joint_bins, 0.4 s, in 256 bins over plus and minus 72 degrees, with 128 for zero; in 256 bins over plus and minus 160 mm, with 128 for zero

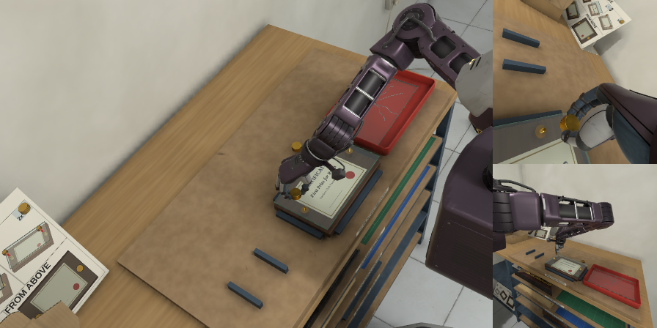R joints 92 39 -122 115 -140 37 -117, 463 -48 98, 1 0 -100, 74 67 0, 19, tips 12 23 104, 20 55 105, 5 55 105, -8 36 47, -18 35 43. Torso joints 761. Base. Camera 17 500 1089, 47 -43 -77, -79 -59 -15

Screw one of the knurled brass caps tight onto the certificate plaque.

127 130 128 131 134 120 108 17 128 120 131 129 132 129 128 132 130 128 127 129 128 128 128 130 128 128 128
